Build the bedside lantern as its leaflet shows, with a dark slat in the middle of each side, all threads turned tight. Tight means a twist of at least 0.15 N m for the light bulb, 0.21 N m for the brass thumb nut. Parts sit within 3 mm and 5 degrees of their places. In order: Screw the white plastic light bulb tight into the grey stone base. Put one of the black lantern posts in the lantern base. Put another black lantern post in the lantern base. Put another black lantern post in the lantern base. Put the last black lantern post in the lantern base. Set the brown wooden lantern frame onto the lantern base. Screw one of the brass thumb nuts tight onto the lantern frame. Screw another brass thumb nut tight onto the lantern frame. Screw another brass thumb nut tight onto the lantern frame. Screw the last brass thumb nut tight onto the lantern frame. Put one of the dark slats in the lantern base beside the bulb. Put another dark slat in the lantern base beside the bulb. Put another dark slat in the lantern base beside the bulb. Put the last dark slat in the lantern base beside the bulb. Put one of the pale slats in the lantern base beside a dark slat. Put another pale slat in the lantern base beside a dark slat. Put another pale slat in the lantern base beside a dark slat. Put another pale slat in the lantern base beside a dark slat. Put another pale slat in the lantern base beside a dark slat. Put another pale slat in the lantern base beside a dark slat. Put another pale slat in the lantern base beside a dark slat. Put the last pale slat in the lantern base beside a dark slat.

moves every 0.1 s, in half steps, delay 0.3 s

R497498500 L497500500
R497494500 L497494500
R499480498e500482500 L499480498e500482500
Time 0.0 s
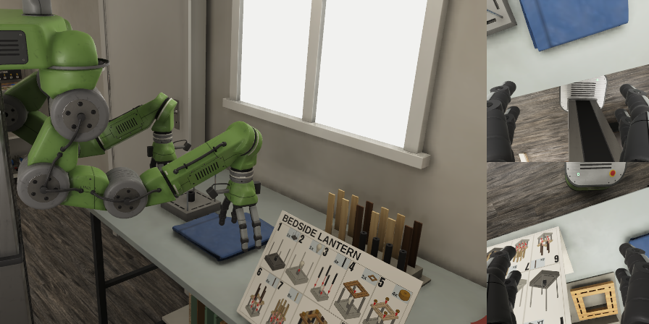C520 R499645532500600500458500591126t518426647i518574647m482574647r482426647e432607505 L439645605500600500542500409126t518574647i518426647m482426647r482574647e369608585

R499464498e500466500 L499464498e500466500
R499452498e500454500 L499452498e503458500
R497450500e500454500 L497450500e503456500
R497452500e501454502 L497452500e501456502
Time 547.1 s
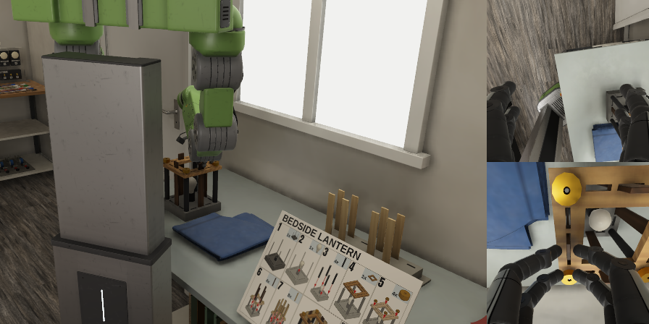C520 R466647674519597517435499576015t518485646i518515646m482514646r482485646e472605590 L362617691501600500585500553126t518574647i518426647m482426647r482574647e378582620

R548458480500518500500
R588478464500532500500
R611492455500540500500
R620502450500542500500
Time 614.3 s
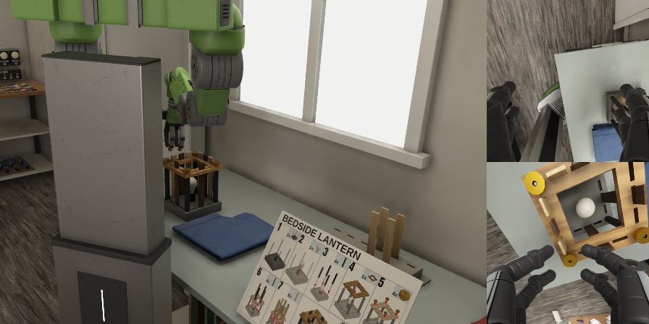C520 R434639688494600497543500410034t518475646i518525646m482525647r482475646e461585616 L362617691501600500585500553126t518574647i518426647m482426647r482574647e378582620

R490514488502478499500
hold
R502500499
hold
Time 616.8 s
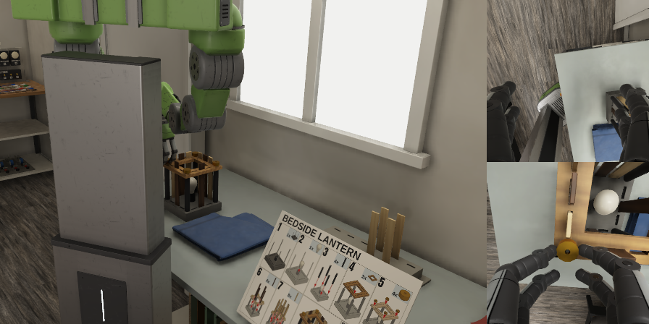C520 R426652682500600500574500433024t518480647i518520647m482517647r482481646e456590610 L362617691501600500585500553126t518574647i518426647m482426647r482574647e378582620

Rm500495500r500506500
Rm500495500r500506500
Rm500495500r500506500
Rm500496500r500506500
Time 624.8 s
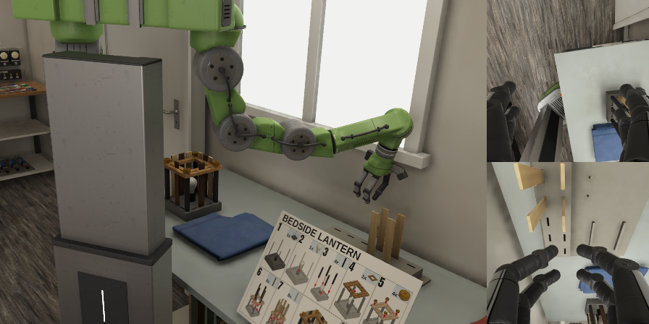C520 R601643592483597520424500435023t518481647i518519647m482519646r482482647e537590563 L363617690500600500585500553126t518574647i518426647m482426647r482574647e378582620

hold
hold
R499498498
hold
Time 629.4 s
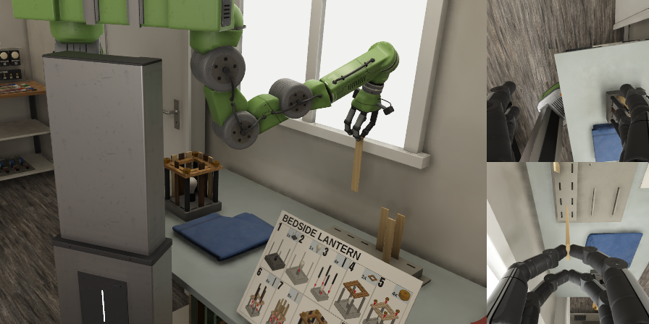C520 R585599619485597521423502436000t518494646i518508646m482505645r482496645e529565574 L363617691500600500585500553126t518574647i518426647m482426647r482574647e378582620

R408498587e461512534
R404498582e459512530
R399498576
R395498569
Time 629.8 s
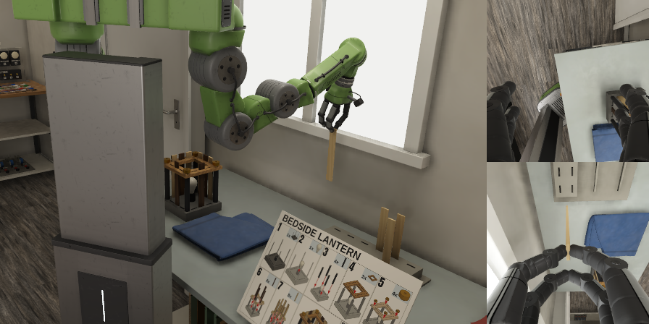C520 R569599637485597520423501436000t518494646i518508646m482505645r482496645e522566580 L363617690500600500585500553126t518574647i518426647m482426647r482574647e378582620

R392498561
R388500554500498503500
R383498548
R382498541
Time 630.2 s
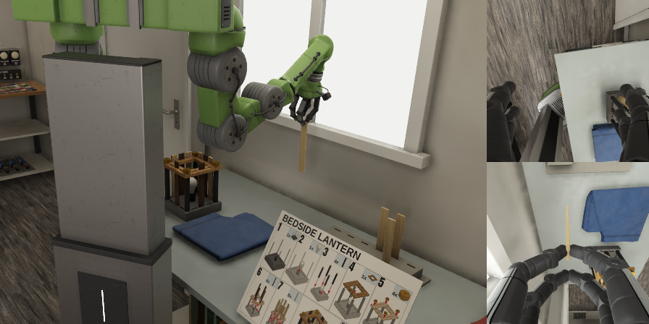C520 R544599656485597520423502436000t518494646i518508646m482505645r482496645e510571588 L362617691500600500585500553126t518574647i518426647m482426647r482574647e378582620

R380498532
R377498526
R376498522500500503500
R378500520
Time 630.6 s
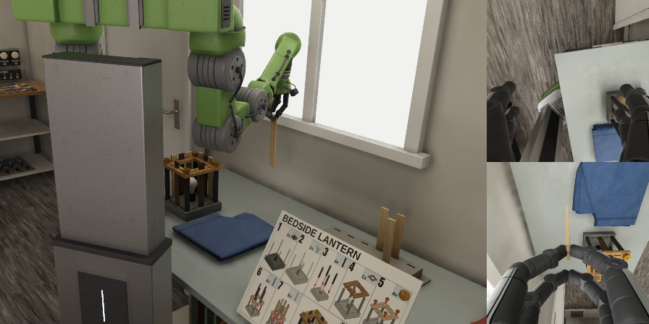C520 R518599666485597519424501435000t518494646i518508646m482505645r482496645e499575591 L362617691500600500585500553126t518574647i518426647m482426647r482574647e378582620

R377500519e452506512
R378500520e452498512
R378498520
R378498520e454498523
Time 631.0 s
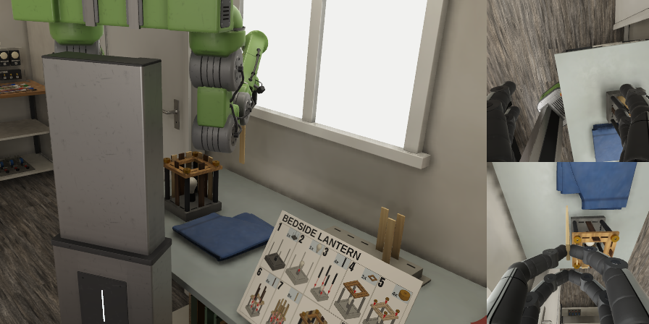C520 R491599671484597519424500435000t518494646i518508646m482505645r482496645e489577593 L362617691501600500585500553126t518574647i518426647m482426647r482574647e378582620

R379498522e450490525
R378498523500500503500e451488529
R379498522
R384498521
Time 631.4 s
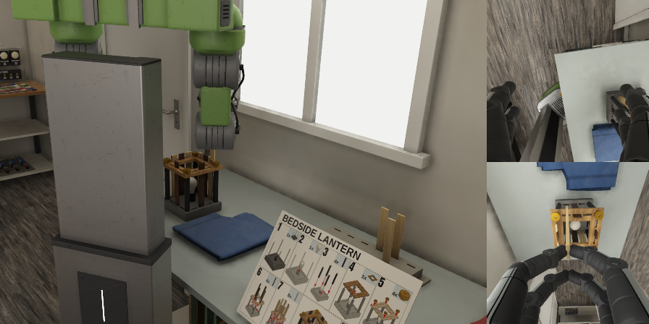C520 R463599677484597519424500435000t518494646i518508646m482505645r482496645e478576597 L362617691501600500585500553126t518574647i518426647m482426647r482574647e378582620

R392500519
R418510515
R456524507501498502500
R487526500i501464476
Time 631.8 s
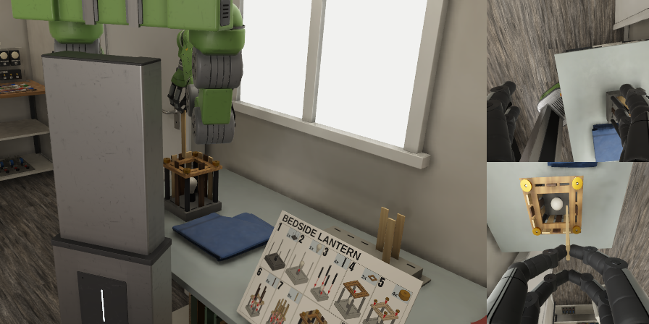C520 R437600682484597518424499435000t518494646i518508646m482505645r482496645e467574604 L362617691501600500585500553126t518574647i518426647m482426647r482574647e378582620

Ri501464476
Ri501464476
R503498497i501464475
Ri501464475
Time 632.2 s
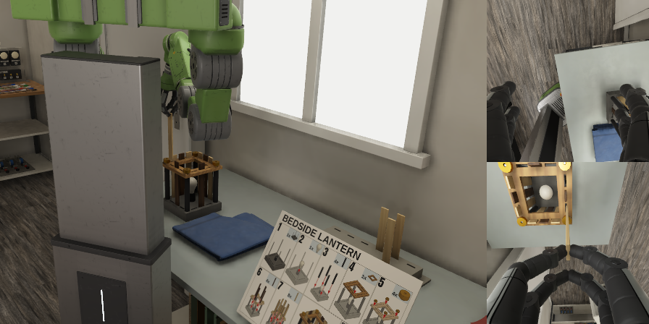C520 R431604683483597518424499435000t518494646i518508646m482505645r482496645e464577606 L362617691501600500585500553126t518574647i518426647m482426647r482574647e378582620

R500500497i501464476
R502504499i501464476
R504508499500498500500i501464475
R504508499i501464475
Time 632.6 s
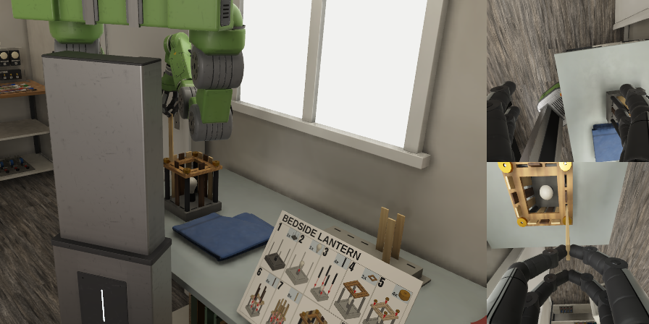C520 R431604683483597518424499435000t518494646i518508646m482505645r482496645e464577606 L362617691501600500585500553126t518574647i518426647m482426647r482574647e378582620

R504510499i501464475
R503510497i501464475
R502508496i502464475
R502508496i502464475
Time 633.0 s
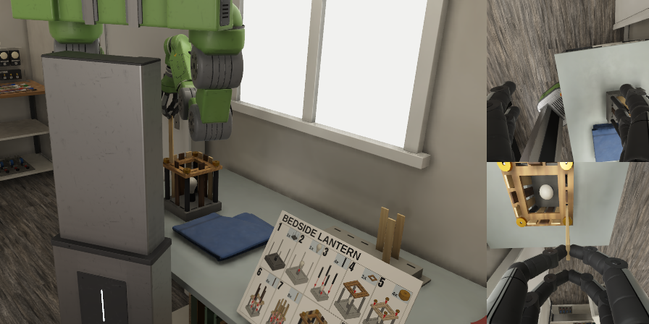C520 R431606684483597518425499434000t518494646i518508646m482505645r482496645e464578606 L362617691501600500585500553126t518574647i518426647m482426647r482574647e378582620

R502508496i502464475
R502508496i502464475
R502506496i502464475
R502504496i502464475
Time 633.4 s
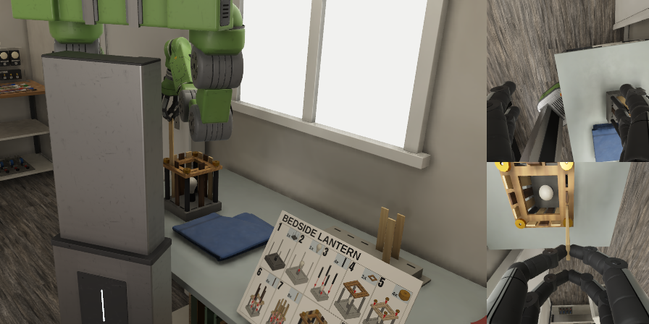C520 R432609684483597518425499434000t518494646i518508646m482505645r482496645e464580605 L362617691501600500585500553126t518574647i518426647m482426647r482574647e378582620

Ri502464475
Ri502464475
Ri502464475
Ri502464475
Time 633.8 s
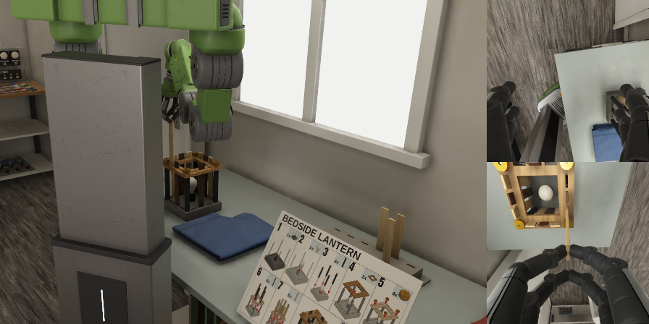C520 R432610683483597518425499434000t518494646i518508646m482505645r482496645e464581605 L362617691501600500585500553126t518574647i518426647m482426647r482574647e378582620

Ri502464475
R505498496i502464475
Ri502464475
Ri502464475
Ri502464475
Ri502464475
Ri502464475
R502508496i502464475
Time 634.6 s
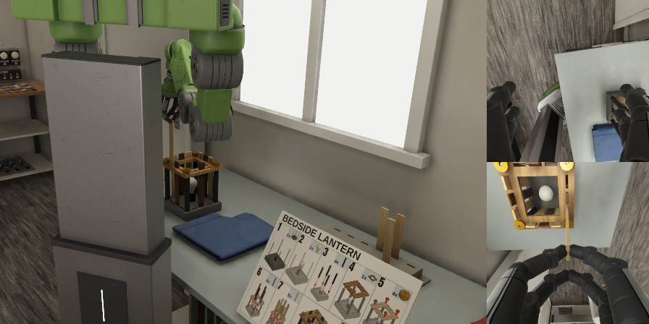C520 R432610683483597518425499434000t518494646i518508646m482505645r482496645e464581605 L362617691501600500585500553126t518574647i518426647m482426647r482574647e378582620

R502530496i502464475
R502554496i502464475
R500572497i502464475
R502582496i502464475
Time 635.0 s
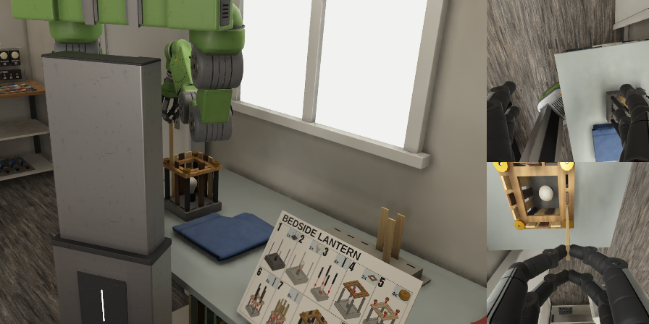C520 R432611683483597518425499434000t518494646i518508646m482505645r482496645e465581605 L362617691501600500585500553126t518574647i518426647m482426647r482574647e378582620

R502582496i502464475
R502576496i502464475
R502562496i502464475
R502548496i502464475
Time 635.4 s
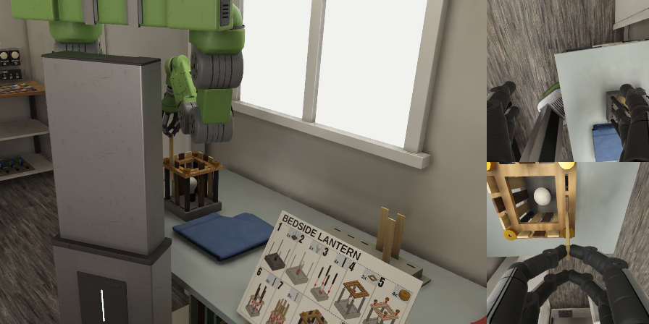C520 R432626683483597518425499434000t518494646i518508646m482505645r482496645e465589602 L362617691501600500585500553126t518574647i518426647m482426647r482574647e378582620

R502542496i502464475
R502536496i502464475
R503526497i502464475
R503516497i502464475
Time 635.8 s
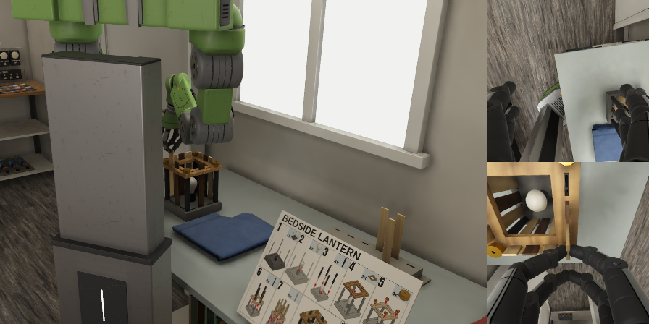C520 R432641683483597518425499434000t518494646i518508646m482505645r482496645e466597599 L362617691501600500585500553126t518574647i518426647m482426647r482574647e378582620

R502514496i502464475
R500510497i502464475
R500504497i502464475
Ri502464475
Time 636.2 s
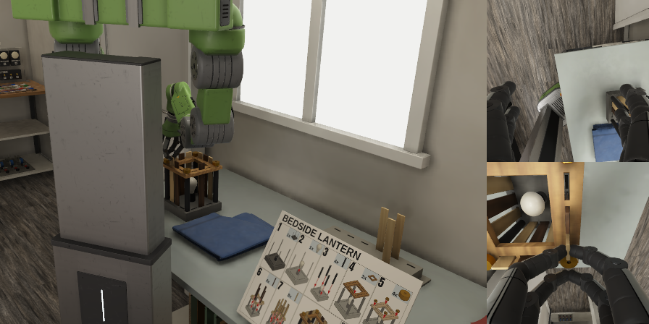C520 R432647683483597518425499434000t518494646i518508646m482505645r482496645e466598599 L362617691501600500585500553126t518574647i518426647m482426647r482574647e378582620

Ri502464475
Ri503464475
Rt500515492i502476487m500479488r500521488
Rt500503499i500495499m500496499r500504499
Rt500499500i500501500m500501500r500499500
Rt500499500i500501500m500501500
Rt500499499i500502499m500501499r500499499
Rt500498499i500502499m500502499r500498499
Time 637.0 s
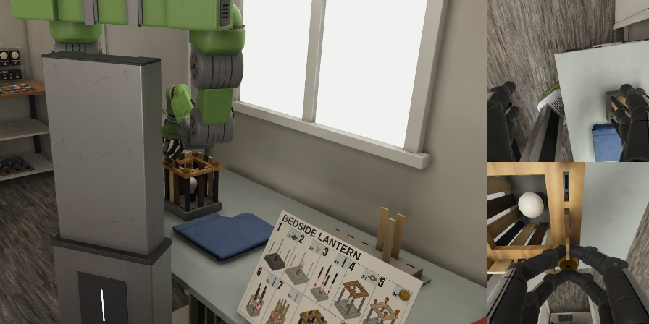C520 R432648683483597518425499434000t518492646i518509647m482506646r482495646e466599599 L362617691501600500585500553126t518574647i518426647m482426647r482574647e378582620

Rt500495500i500505500m500505500r500494500
Rm500505500
Ri500502500m500505501r500495501
Rr500497501
hold
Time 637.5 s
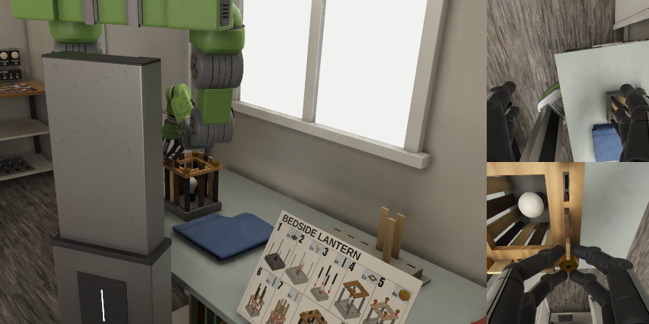C520 R432648683483597518425499434011t518487646i518514646m482511646r482489646e466599599 L362617691501600500585500553126t518574647i518426647m482426647r482574647e378582620

hold
R502486496t500495500i500505500m500505500r500494500
R502474496
R503458497
R512448492
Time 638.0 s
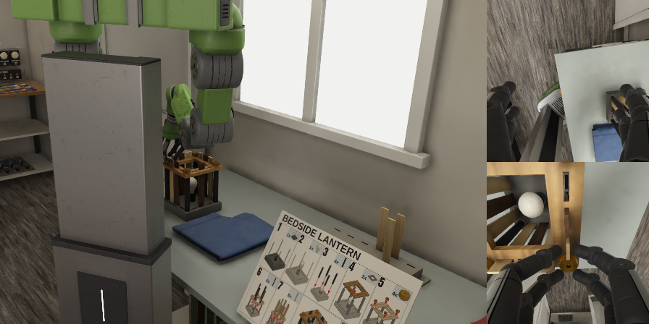C520 R432648683483597518425499434012t518486646i518514646m482514646r482487647e466599599 L362617691501600500585500553126t518574647i518426647m482426647r482574647e378582620

R550458478
R589478463
R613490453
R623498450
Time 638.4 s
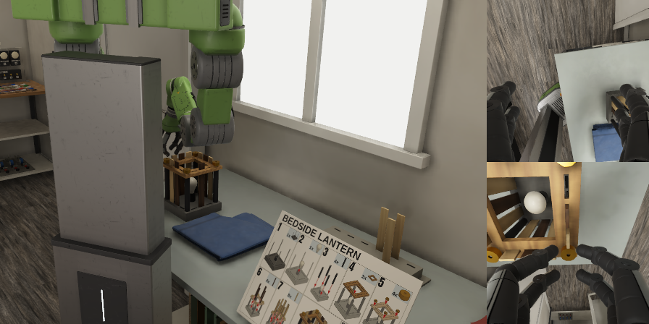C520 R434639682483597518425499434022t518481646i518519646m482518646r482481647e468597597 L362617691501600500585500553126t518574647i518426647m482426647r482574647e378582620

R626504450
R624504451
R623504453
R624504454
